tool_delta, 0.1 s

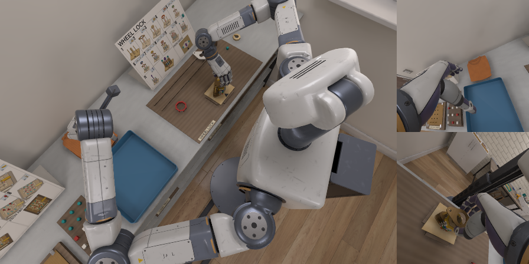R 81 916 604, -4 100 -8, 81 -1 -59, 49, tips 15 15 124, 21 78 125, 4 79 125, -13 73 122, -28 75 109. L -340 637 230, 0 100 0, 93 0 -37, 96, tips 15 12 123, 21 -106 124, 4 -106 125, -13 -107 122, -28 -104 102. Base. Camera 1880, -3 94 33, 100 3 0

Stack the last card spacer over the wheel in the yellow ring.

R499501501500498500485t500507499i500495499m500497499r500500500l500500500 L500500500 B500500500
